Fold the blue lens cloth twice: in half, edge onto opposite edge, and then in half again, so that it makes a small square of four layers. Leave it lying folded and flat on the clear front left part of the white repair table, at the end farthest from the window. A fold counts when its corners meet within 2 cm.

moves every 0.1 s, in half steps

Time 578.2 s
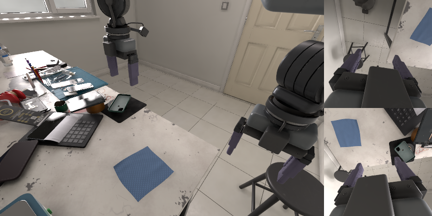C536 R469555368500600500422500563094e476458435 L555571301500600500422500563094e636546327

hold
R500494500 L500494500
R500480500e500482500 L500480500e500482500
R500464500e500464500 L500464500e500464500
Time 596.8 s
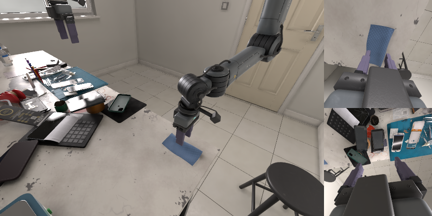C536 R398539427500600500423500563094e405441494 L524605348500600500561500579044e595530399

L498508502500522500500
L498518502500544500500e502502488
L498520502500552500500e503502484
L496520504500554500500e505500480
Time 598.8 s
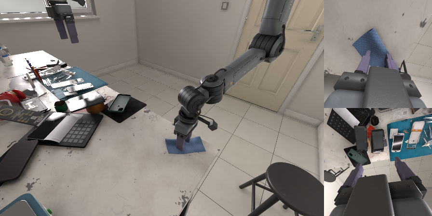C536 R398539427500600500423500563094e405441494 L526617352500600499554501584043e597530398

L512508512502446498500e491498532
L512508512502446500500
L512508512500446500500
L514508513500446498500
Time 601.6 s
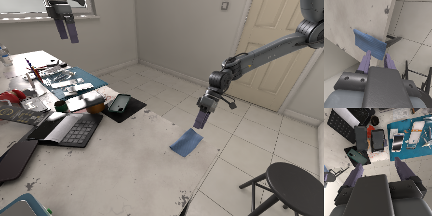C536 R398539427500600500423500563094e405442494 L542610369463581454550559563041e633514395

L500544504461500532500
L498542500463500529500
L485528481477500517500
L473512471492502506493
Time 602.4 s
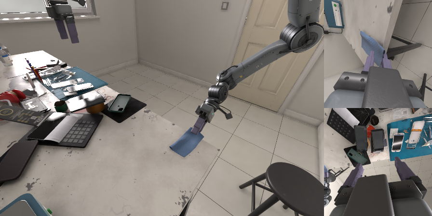C536 R398539427500600500423500563094e405442494 L539615366450561439539579548016e625520400

L506500508
L504502504500500500500
hold
hold
hold
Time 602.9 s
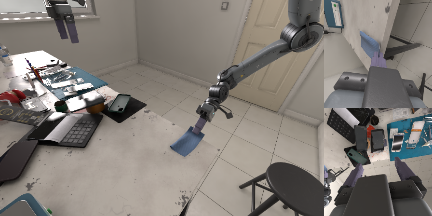C536 R398539427500600500423500563094e405442494 L540616367450561439539579548002e626519401

L492484492517500487500
L485466483533500473500
L483460475539500468500
L483464477541500468500
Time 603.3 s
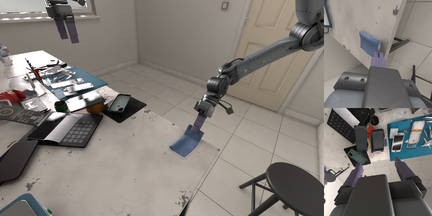C536 R398539427500600500423500563094e405442494 L538610364462579452550561562002e630517395

L481466481541500468500
L481468479541500468500
L481474477541500468500
L483480475539500466500
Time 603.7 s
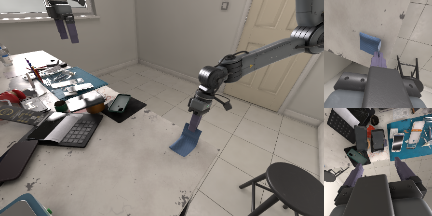C536 R398539427500600500423500563094e405442494 L533603359483596480560526575002e625520391

L487488477539500466500
L487496479541500468500
L485500483541500468500
L483498483539500468500
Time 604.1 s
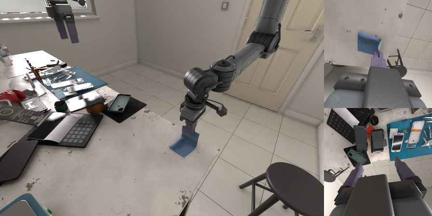C536 R398539427500600500423500563094e405442494 L531601355504600506563493578002e593530406

L486498489525500479500
hold
hold
hold
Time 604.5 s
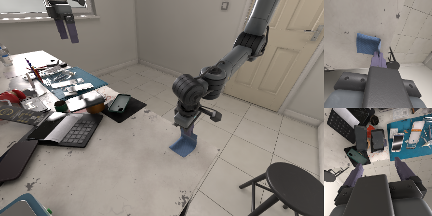C536 R398539427500600500423500563094e405442494 L529601353517597520561474575002e583531403

hold
hold
hold
L498500500
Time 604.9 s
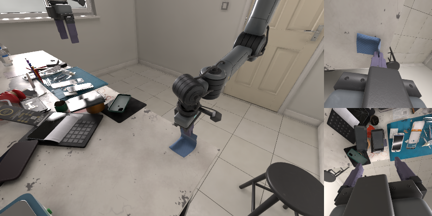C536 R398539427500600500423500563094e405442494 L529601353516597520561474575002e583531403

hold
L498500500
hold
hold
L481510483516500489500
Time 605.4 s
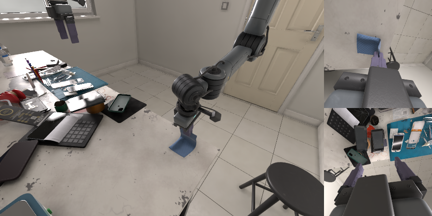C536 R398539427500600500423500563094e405442494 L528601353516597520561474575002e583531403

L463522469531500475500
L454526460533500473500
L467530467529500475500
L483538479523500481500
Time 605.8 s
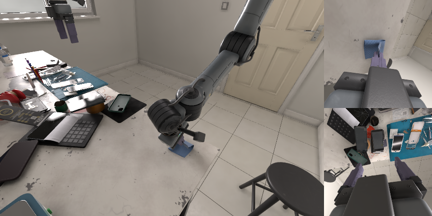C536 R397538427500600500423500563094e405442494 L520607346533585541553447566002e562529382

L490540488517500487518
L496526494508500492500
hold
hold
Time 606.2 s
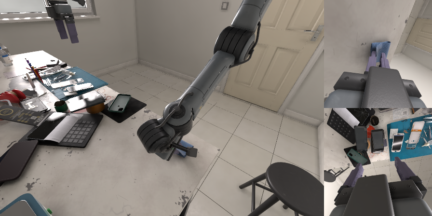C536 R398539427500600500423500563094e405442494 L519612344539579548549438562020e555525371

hold
hold
L487484485496500506509
L475466473490500510538
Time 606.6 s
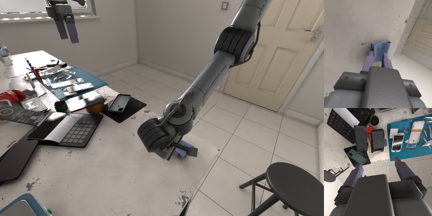C536 R398539427500600500423500563094e405442494 L519612344538579547550439562027e555525372

L477448473479500517500
L485436481471500523540
L496424492465500527537
L498416496463500531500
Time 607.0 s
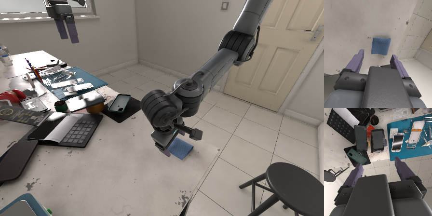C536 R398539427500600500423500563094e405442494 L514597338523593529558463572086e564530385

L500434500471500523500
L502470502488500510500
L500494500
L498500498500500500500
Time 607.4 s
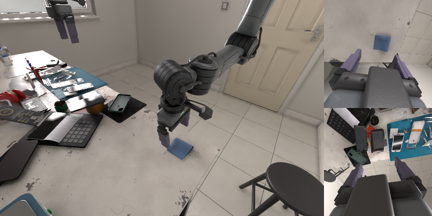C536 R398539427500600500423500563094e405442494 L514588338513598516561479576094e570531393

hold
hold
hold
hold
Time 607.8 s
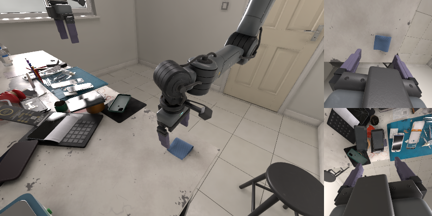C536 R398539427500600500423500563094e405442494 L514588338513598516561479576094e570531392

hold
hold
hold
hold
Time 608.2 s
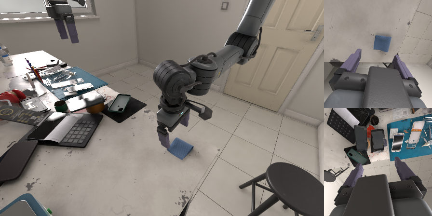C536 R398539427500600500423500563094e405442494 L514588338513598516561479576094e570531392

hold
hold
hold
hold
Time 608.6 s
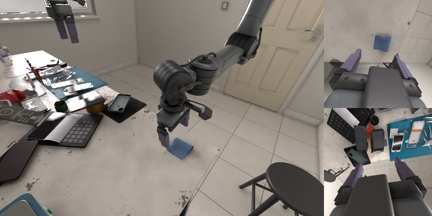C536 R398539427500600500423500563094e405442494 L514588338513598516561479576094e570531392

done
